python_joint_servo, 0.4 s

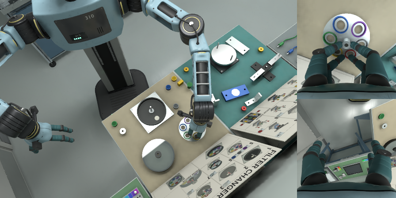R joints 109 41 -96 83 -77 98 132, 527 -214 234, 0 0 -100, 0 100 0, 112, tips 19 -66 131, 19 66 131, -19 66 131, -19 -66 131. L joints 87 40 -104 58 -84 76 158, 589 330 25, 0 0 -100, -77 64 0, 15, tips 19 15 131, 19 -16 131, -19 -11 130, -19 12 130. Torso joints 702. Base. Camera 827 139 995, -41 3 -91, 28 96 -10
right.servo_j([1.898, 0.722, -1.675, 1.457, -1.341, 1.710, 2.309])
right.gripper.move(0.112)
right.move_thumb(0.019, -0.066, 0.131)
right.move_index(0.019, 0.066, 0.131)
right.move_middle(-0.019, 0.066, 0.131)
right.move_ring(-0.019, -0.066, 0.131)
left.servo_j([1.519, 0.698, -1.808, 1.011, -1.460, 1.322, 2.750])
left.gripper.move(0.015)
left.move_thumb(0.019, 0.015, 0.131)
left.move_index(0.019, -0.016, 0.131)
left.move_middle(-0.019, -0.011, 0.130)
left.move_ring(-0.019, 0.012, 0.130)
torso.move(0.702)
base.move(0.000, 0.000, 0.000)

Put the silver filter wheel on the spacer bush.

right.servo_j([1.898, 0.724, -1.675, 1.460, -1.341, 1.710, 2.310])
left.servo_j([1.551, 0.723, -1.805, 1.072, -1.464, 1.349, 2.766])
left.gripper.move(0.000)
left.move_thumb(0.019, -0.001, 0.124)
left.move_index(0.019, 0.009, 0.119)
left.move_middle(-0.019, 0.008, 0.120)
left.move_ring(-0.019, -0.007, 0.120)
